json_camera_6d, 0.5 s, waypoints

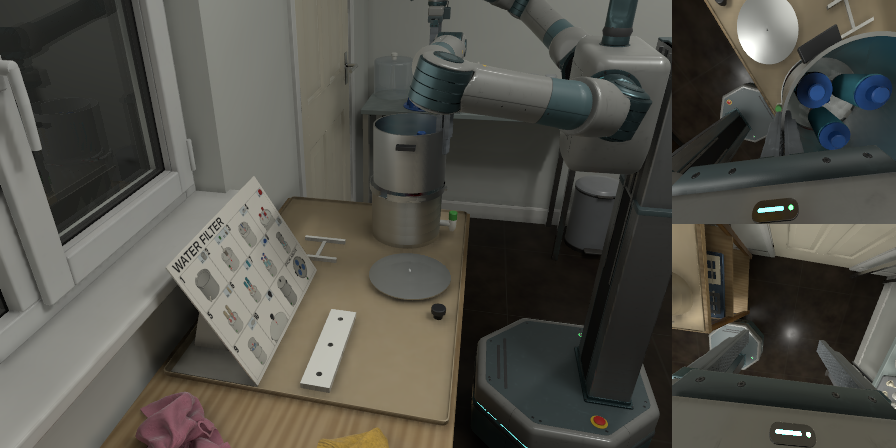R 345 -590 1857, 3 88 48, 25 -47 85, 128. L 284 -199 1403, 3 88 47, -82 -24 51, 3. Base. Camera 790, -3 -88 -48
{"right": {"position": [0.345, -0.590, 1.857], "rotation": [-0.967, -0.096, 0.237, 0.254, -0.470, 0.845], "gripper": 0.128}, "left": {"position": [0.284, -0.199, 1.403], "rotation": [-0.566, 0.408, -0.716, -0.824, -0.243, 0.512], "gripper": 0.003}, "base": [0.000, 0.000, 0.000]}

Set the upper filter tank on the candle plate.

{"right": {"position": [0.346, -0.590, 1.857], "rotation": [-0.967, -0.096, 0.238, 0.254, -0.471, 0.845], "gripper": 0.128}, "left": {"position": [0.281, -0.196, 1.402], "rotation": [-0.573, 0.406, -0.712, -0.819, -0.269, 0.506], "gripper": 0.000}, "base": [0.000, 0.000, 0.000]}
